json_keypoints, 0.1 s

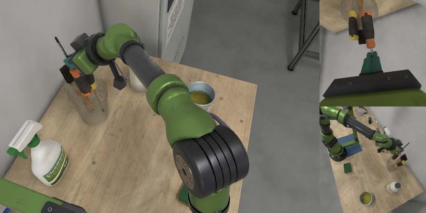R 326 437 1193, 12 74 -66, -99 15 0, 5. Camera -60 102 1732, 52 13 -85, 30 -95 4
{"arm": {"points": [312.2, 348.3, 1272.8, 338.3, 435.2, 1193.2, 313.8, 438.9, 1193.2]}}

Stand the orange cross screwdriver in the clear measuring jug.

{"arm": {"points": [313.5, 349.9, 1241.8, 337.1, 437.2, 1162.2, 317.3, 440.2, 1162.2]}}
